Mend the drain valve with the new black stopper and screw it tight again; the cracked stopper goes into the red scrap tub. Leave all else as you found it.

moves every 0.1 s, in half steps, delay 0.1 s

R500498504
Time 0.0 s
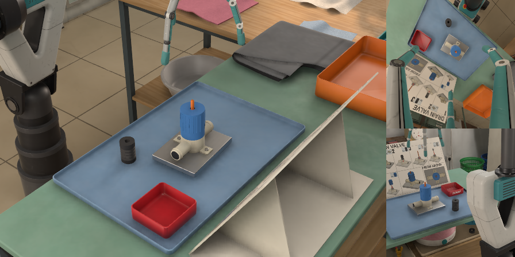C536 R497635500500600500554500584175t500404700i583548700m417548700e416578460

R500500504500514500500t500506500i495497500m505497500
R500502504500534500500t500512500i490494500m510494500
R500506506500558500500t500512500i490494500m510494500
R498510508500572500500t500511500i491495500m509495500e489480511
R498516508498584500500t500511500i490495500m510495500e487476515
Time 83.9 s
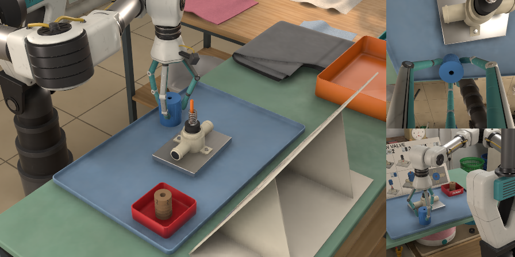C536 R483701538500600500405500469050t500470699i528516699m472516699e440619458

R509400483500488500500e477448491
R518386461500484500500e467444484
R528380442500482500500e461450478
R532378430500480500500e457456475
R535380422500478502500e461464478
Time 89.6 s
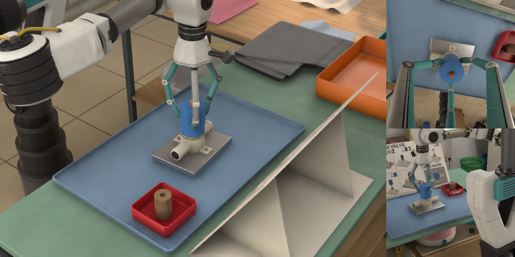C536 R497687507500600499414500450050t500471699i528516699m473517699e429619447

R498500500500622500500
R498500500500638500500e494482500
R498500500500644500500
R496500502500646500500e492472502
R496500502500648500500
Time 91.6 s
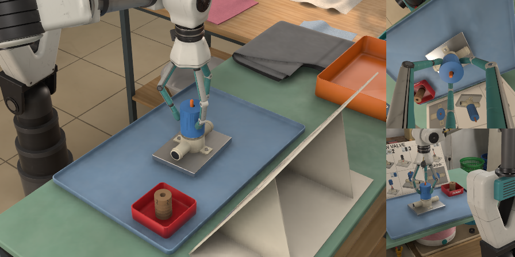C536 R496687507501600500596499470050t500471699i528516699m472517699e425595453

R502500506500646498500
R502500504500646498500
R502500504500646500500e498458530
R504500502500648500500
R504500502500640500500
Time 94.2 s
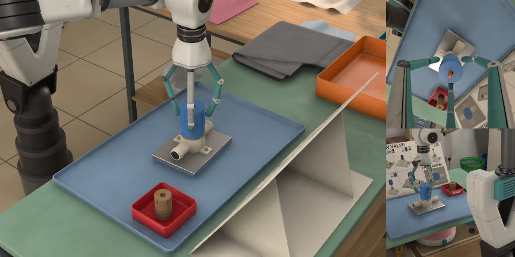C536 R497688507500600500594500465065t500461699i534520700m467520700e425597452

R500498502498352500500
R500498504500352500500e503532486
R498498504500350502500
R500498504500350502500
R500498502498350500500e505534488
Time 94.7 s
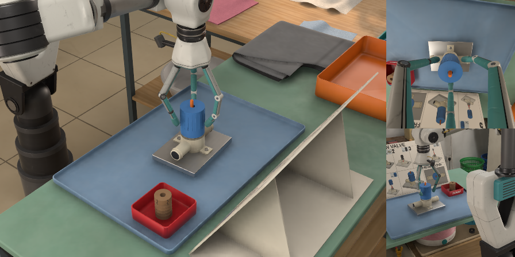C536 R497687507500600500570500571065t500461699i534520700m467520700e426604450

R500498502500352500500
R500498504500352500500
R498500504500352500500e503532490
R500500502500350500500
R500498502498350500500
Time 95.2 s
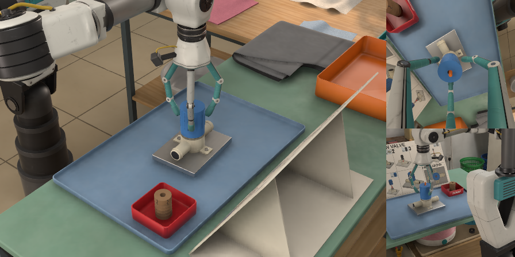C536 R497688507500600501474500596065t500461699i534520700m467520700e427610448

R498498504498350500500e504528494
R500498504500352500500
R500498502500352500500e502526494
R500498502500352500500
R500498502500350500500e502522496
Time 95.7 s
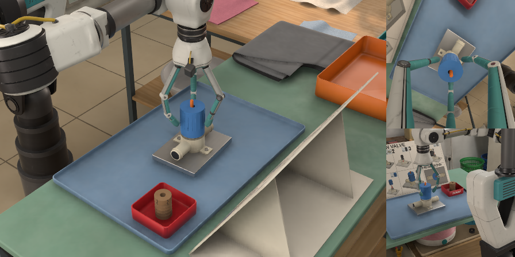C536 R497688507500600500407500536065t500461699i534520700m467520700e428616447

R498498504500350500500
R500498504500358500500
R498498504500398500500
R500500502500442500500
hold
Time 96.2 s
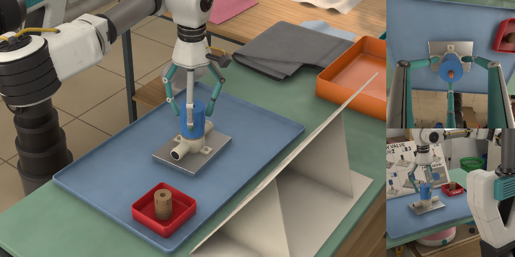C536 R497688507500600500416500446065t500461699i534520700m467520700e429620446

hold
hold
hold
R498498504500504500500t500504501i496497500m505497500
R498498504500506500500
R498498504500508500500t500505500i496497500m505497500
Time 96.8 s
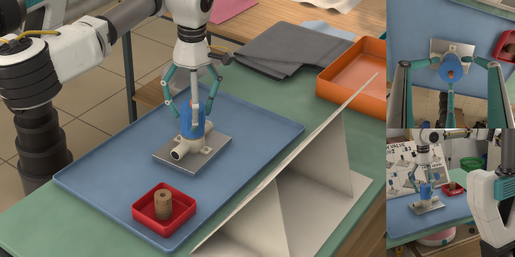C536 R497688507500600500418500443058t500464700i531517700m470518700e429620446

R500498502500512500500t500506500i495498500m505497500
R500498502498518500500i495498500m505497500e498492500
R500498502498526500500t500501500i498500500m502498500
R500498504498546500500t500508498i488494497m512492496
R500498504500568500500t500517495i478488493m523486492
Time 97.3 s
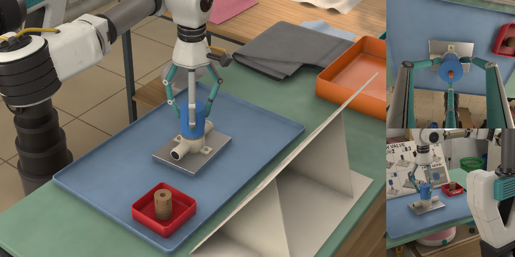C536 R497688507500600500408500460051t500468699i528516700m474516700e429619446

R500498504500600498500t500523493i471484490m529482489e496488500
R500498502500626498500
R498496502500646498500e494476502
R498496502500654500500m527481490
R498496502500656500500e492472502
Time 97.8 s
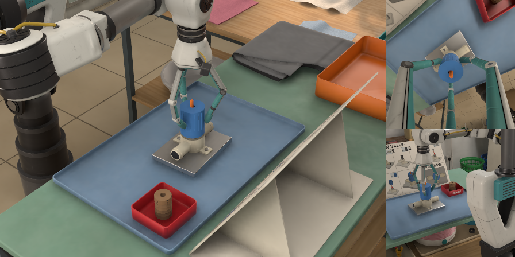C536 R497688507500600500412500548049t500469699i528515699m474516699e428616447

R498496504500656500500
R498496504500656500500
R498498504500656500500e496470506
R498496504500656500500i472487491
R498496504500656500500
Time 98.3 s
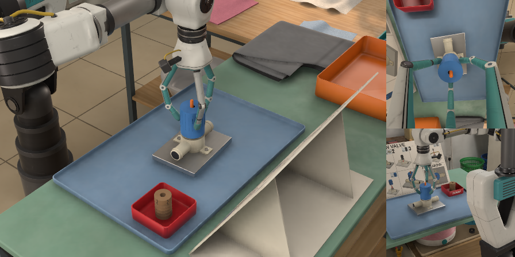C536 R497688507500600500502500600049t500468699i527515699m474515699e427610448

R498496504500656500500e494468508
R498496504500656500500
R498496504498656500500
R498498504498656500500i474485491e495466512
R500496504500656500500
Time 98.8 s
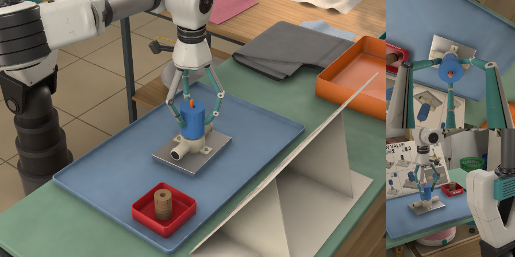C536 R497688507500600500584500554049t500469699i526516699m473516699e426603450

R500496504500656500500e495462516
R500496504500658500500
R498496504500658500500e495458520
R498496504500658500500
R498496504500656500500
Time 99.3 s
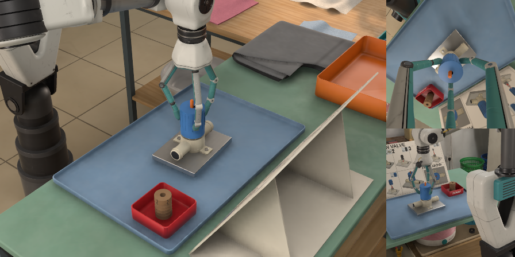C536 R497688507500600500586500449049t500469699i527516699m474516699e425595454

R500498504500656500500e495458524
R500496504500656500500
R500496504500656500500
R500496504500648500500e496458530
R500496504500608500500
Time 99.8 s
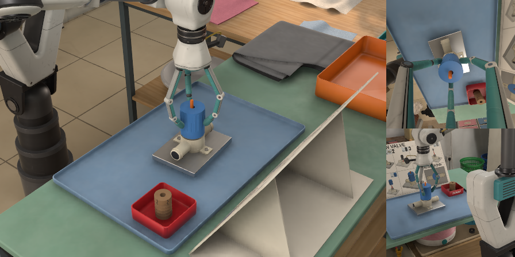C536 R497688507500600500495500400049t500469698i527516699m474516699e424586459

hold
hold
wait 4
Rt500516497i479488494m521485493
R500496504500496500500t500505499i493496498m507495498
R500496504500492500500t500499500i501500500m499500500
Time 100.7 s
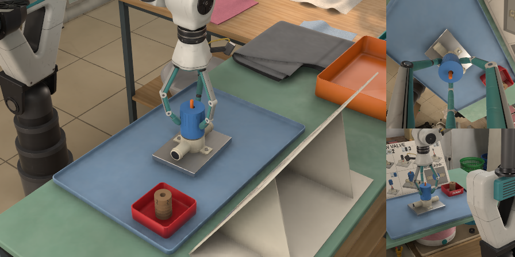C536 R497688507500600500470500405050t500469699i527516699m473516700e424584461

R500496504500488500500t500499500i501501500m499501500
R498496502500476500500t500498500i501500500m499501500
R498498502500460500500t500498500i502500500m499501500
R498498502500424500500t500495500i505502500m495503500e501526480
R500500502500392500500i505502500m495502500
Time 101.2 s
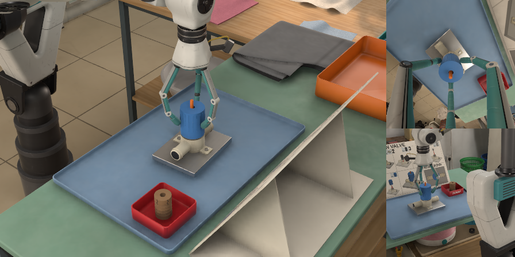C536 R497688507500600500491500400058t500465699i531518699m470519700e424586459

R500500502500366500500i503502500
R500498502500356500500t500499501e504546470
R500498502500352500500t500499501
R500498504500352500500
R498498504500350500500e505542478
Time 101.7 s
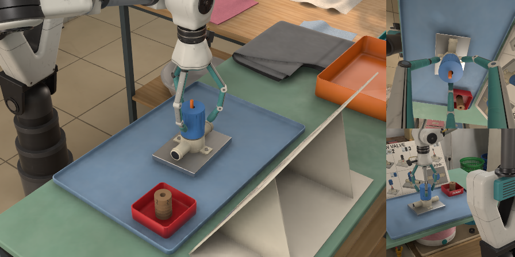C536 R497688507500600500571500429065t500461700i534520699m466520700e425595454

R500498502500350500500
R500498502500350500500
R500498502498352500500e505538484
R500500504500352500500
R500498504500352500500e503530488
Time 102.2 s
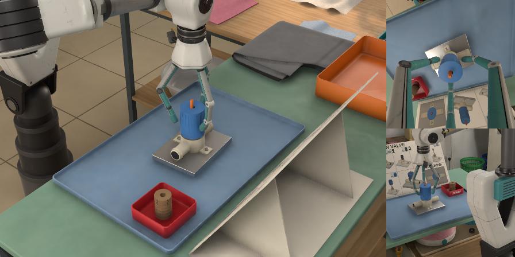C536 R497688507500600500597500526065t500461700i534520699m466520700e426602450

R498498504500350500500
R498498502498350500500
R500498502498350500500e507534490
R500498504498352500500
R500498504500352500500e504528494
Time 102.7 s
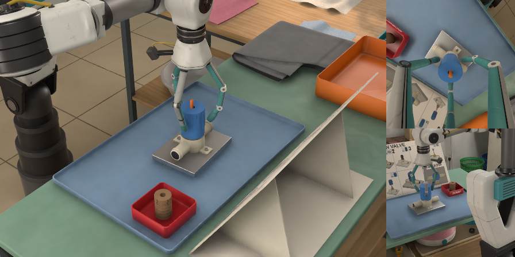C536 R497688507500600500525500597065t500461700i534520699m466520700e427609448

R498498504500352500500
R498498502500352500500
R498498502498350500500e504530494
R500498502498350500500
R500498504498350500500e504524496
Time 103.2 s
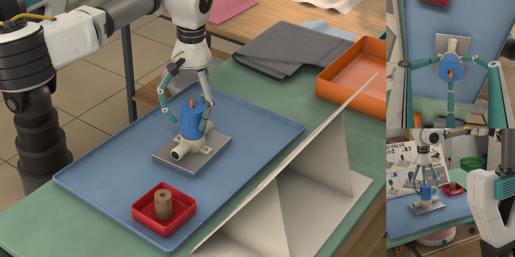C536 R497688507500600500429500571065t500461700i534520699m466520700e428615447

R500498504500352500500
R500498504500352500500e502522496
R500498502500352500500
R500498502500358500500
R498498502498396500500e502516498
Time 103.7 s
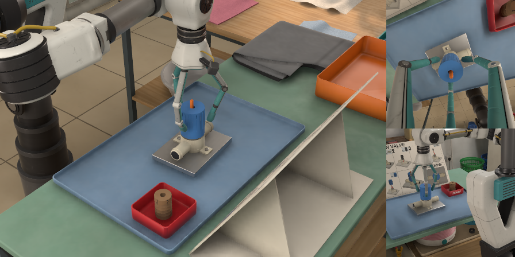C536 R497688507500600500403501474065t500461700i534520699m466520700e428619446

hold
R500498504
hold
R500498504
hold
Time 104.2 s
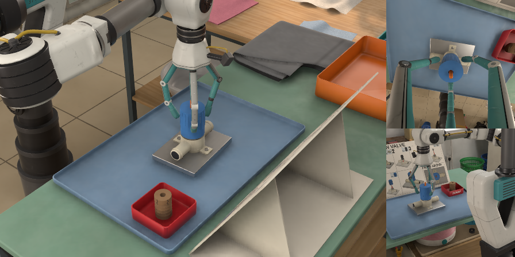C536 R497688507500600500418500443065t500461700i534520699m466520700e429620446

Rt500505500i496497500m504497500
R500498502500504500500
R500498502500506500500t500505500i496498500m505497500
R500498502500510500500t500505500i496498500m505497500
R498498504500514500500t500505500i496498500m505497500
R498498504500520500500t500501500i499500500m501499500
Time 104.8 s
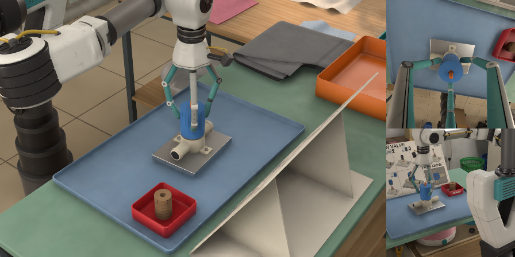C536 R497688507500600500416500446053t500468700i529517699m472516700e429620446

R498498502500536500500t500509498i489494498m511493497
R500498502500556500500t500518495i478488494m521487493e498494500
R500498502500584500500t500524493i471484490m528483490
R500498502500614500500e496480502
R498498502500638500500
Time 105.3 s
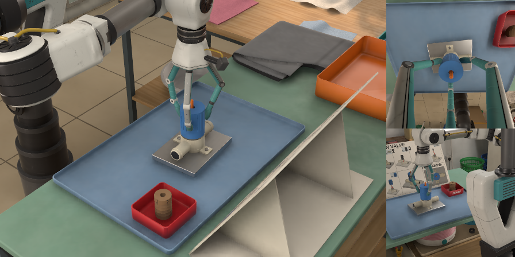C536 R497688507500600500402500479049t500469699i528516699m474516699e428619446

R498498502500650500500
R498498504500654500500i473483491e494476502
R498498504500656500500
R498498504500656500500
R498498504500656500500
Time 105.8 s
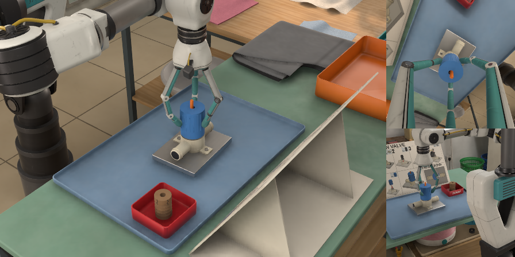C536 R497688507500600500433500574049t500469699i527516699m474515699e428613447

R498498504500656500500e496470504
R498498504500656500500
R498498504500656500500
R498498504500656500500e495466510
R498498506500654500500
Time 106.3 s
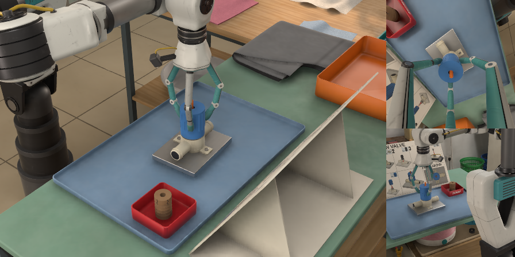C536 R497689507500600500535500594049t500469699i527516699m474515699e427608448

R498498506500654500500
R498498506500656500500e495466512
R500498506500656500500
R500498506500656500500
R500498506500656500500e497466516
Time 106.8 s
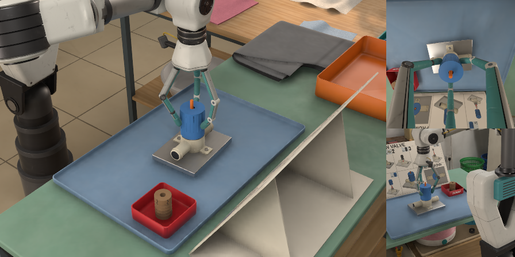C536 R497689507500600500599500513049t500469699i527516699m473515699e426600451

R500498504500656498500
R500498506500656498500i474482491e495460520
R500498504500656500500
R500498504500656500500e496456526
R502498504500656500500
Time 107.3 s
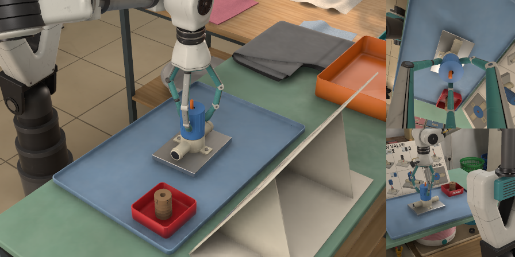C536 R496689507500600500557500418049t500470699i528516699m474516699e425592455

R500498504500656500500
R500498504500630500500e496464526
R500498502500582500500
hold
R500496502
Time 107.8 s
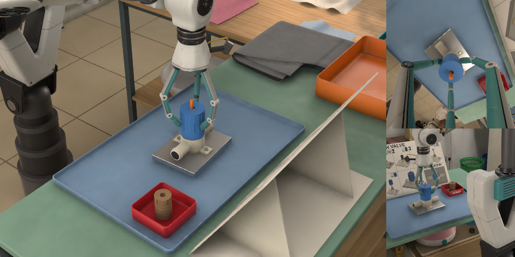C536 R497689507500600500473500404049t500470699i528516699m474516699e424585460

hold
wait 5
Rt500522494i473482490m526482490
hold
R500496502
hold
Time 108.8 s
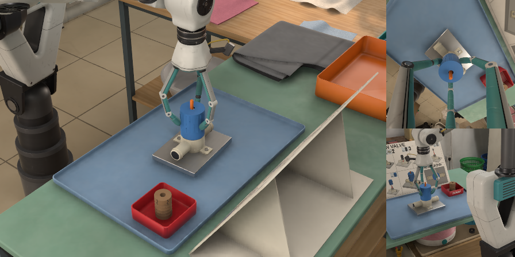C536 R497689507500600500471500404049t500469699i528516699m474515699e424585460

hold
Rt500511497i486491496m514491496
R500496502500496500500t500501500i500500501m501500500
R500496502500492500500t500499500i501500500m499501500
R500496502500488500500t500499500i501501500m499501500
R500498502500478500500t500499500i502501500m499501500
R500498502500460500500t500498500i502501500m499501500
R500498502500422500500t500494500i504502500m495503500
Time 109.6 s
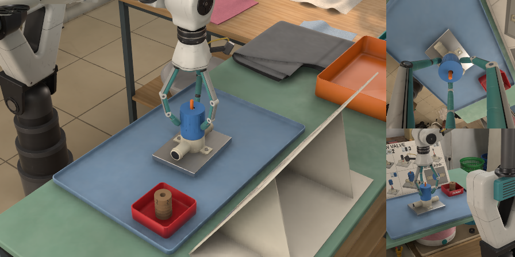C536 R497689507500600500482500402056t500466699i530518700m471517700e424586459

R500500504500386500500t500495500e503534476
R500498504500360500500
R498498504498348500500
R498498504498344500500e506550472
R498500502500344500500
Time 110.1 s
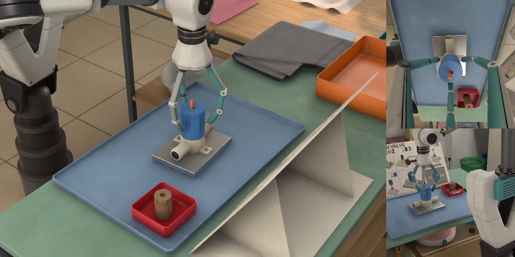C536 R497689507500600500558500419064t500461699i533519700m466519700e425594454

R500500502500344500500e505546478
R500498502500344500500
R500498502500344500500e505534486
R500498504500344500500
R500498504498344500500
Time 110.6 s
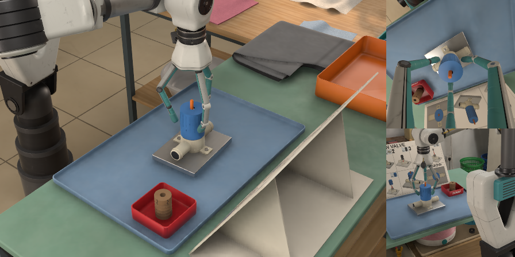C536 R497689507500600500599499515064t500461699i533519700m466519700e426602450

R500498504498352500500e505534488
R498498502498392500500
hold
R498498504500476500500
hold
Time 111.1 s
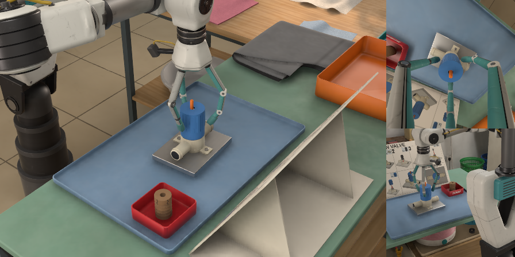C536 R497689507501600500559500581064t500461699i533519700m466519700e426606449

hold
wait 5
R500500504
hold
hold
R498498502500504500500t500505500i496497500m505498500
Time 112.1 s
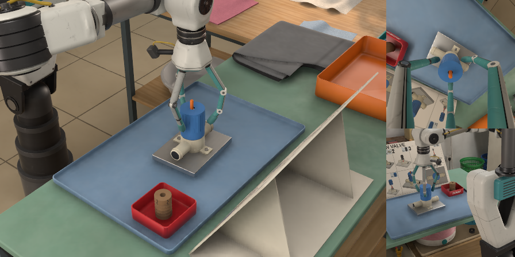C536 R497689507501600500557499582064t500461699i533519700m466519700e427607449

R498498502500506500500
R498498502500508500500t500505500i496497500m505497500
R500498502498510500500t500505500i495498500m504497500
R500498504498518500500i495498500m504497500
R500498504500526500500t500501500i498499500m501499500
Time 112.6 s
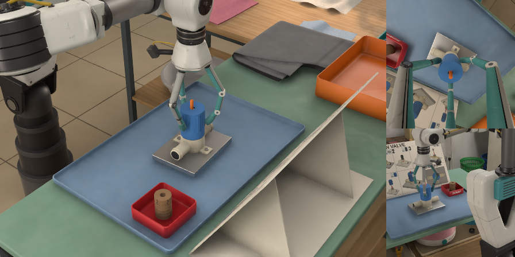C536 R497689507501600500561500579053t500467699i529516700m472517700e426606449

R500498504500546500500t500513497i482490495m517489495
R500498502500568500500t500527492i466481487m534480487e496484504
R500498502500598500500t500537487i455475480m545474480
R500498504500622500500i456475480m543474480
R500496504500638500500i456474480e495468512
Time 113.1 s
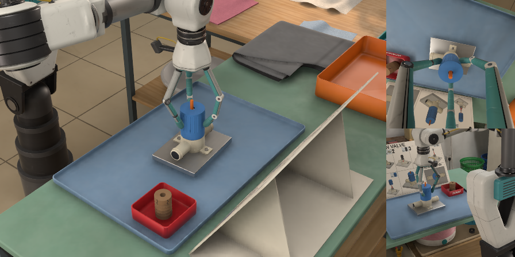C536 R497689507500600500589500546048t500470698i527516699m474516699e426603450

R500498504500644500500t500534488
R500496504500646500500
R500498504500644500500e495468514
R500496504500632500500
R500496504500614500500
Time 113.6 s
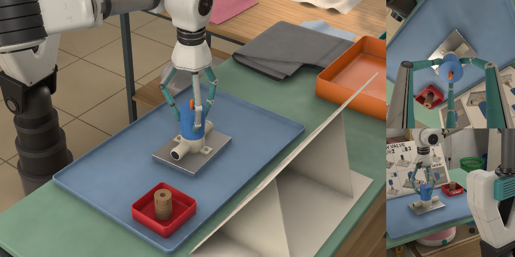C536 R497689507500600500587500450048t500470698i527516699m474516699e425596453

R500496502500592500500e497474514
R500496502500576500500
R502496504500564500500t500534489m540471481
R500496502500556500500i452479479m538468481
R500496502500550500500i451481479m536465481
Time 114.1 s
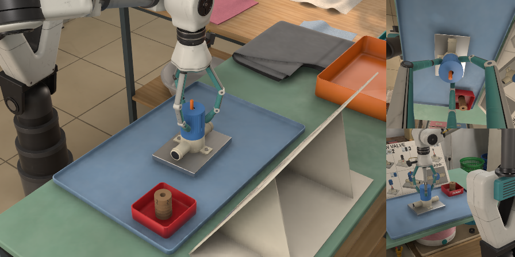C536 R497689507500600500540500408048t500470698i529511699m478521699e425592455

R500496502500546500500i450483479m536464481
R500496502500538500500
R500496502500528500500i450484479m535462480
R500496502500520500500i449486479m534460480
R500498502500496500500i448489479m532458480
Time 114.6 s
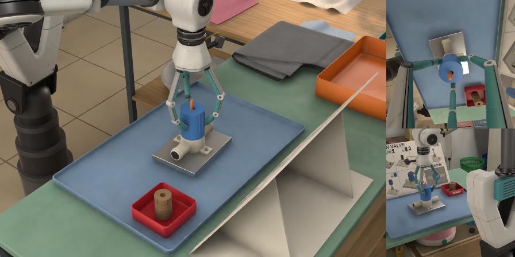C536 R497689507500600500518500402048t500470698i530509699m479522699e425590456

Ri448491480m532456480
hold
Ri448491480m532455480
hold
Rt500521495i471489491m525475490
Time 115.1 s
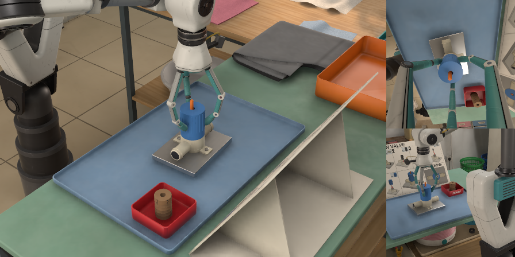C536 R497689507500600500523500403048t500470698i528510699m477521699e425591456

R496496502t500504499i495499499m504495499
Rt500499500i500501500m499500500
R498494504t500499500i500502500m498500500
Rt500499500i500502500m498500500
R500492504t500498500i500502500m498500500
R500492502t500492500i505506500m491502500
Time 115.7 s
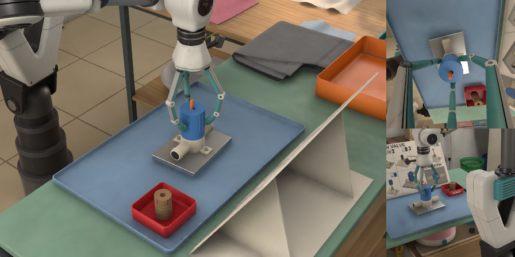C536 R497689507500600501522500402054t500467698i532512699m475523699e425591456

R500490502t500486501i511512500m486503500
R500486502t500483501i514512500m483504500
R500472504t500484501i513510500m485505500
R500454504t500491500m490503500
R498428504i503503500
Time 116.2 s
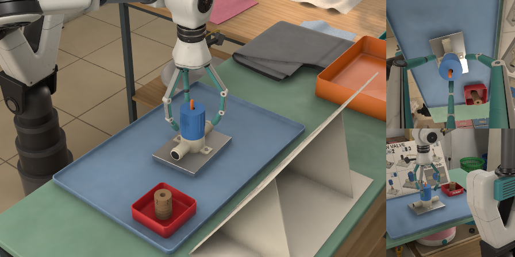C536 R497686507500600500522500402095t500445700i547526699m454528699e424589456

R498408504e479464511
R498396504
R500392504
R500392504498498502500
R500398504
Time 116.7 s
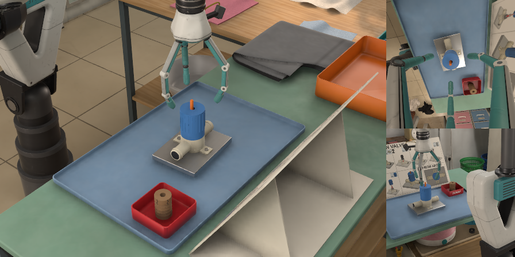C536 R497665507501600500522500402099t500444699i549528699m452528699e419582458

R500412504e489470517
R500432504
R500456504
R500474504
hold
